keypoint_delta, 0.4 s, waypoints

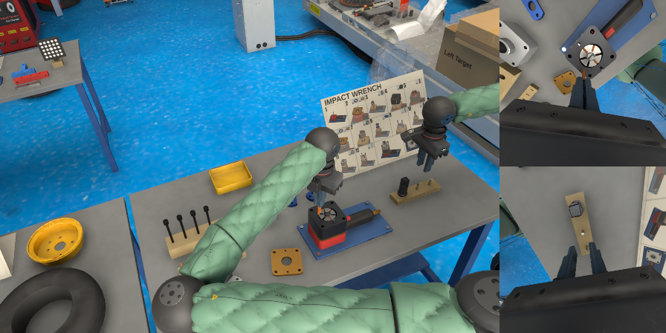R 480 902 952, 0 100 0, -35 0 94, 24. L 121 845 771, -1 100 0, 80 1 -60, 2. Camera 1035, -6 67 74, 100 9 0

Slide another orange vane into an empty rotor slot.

R500500500 L516507503498499503506500499
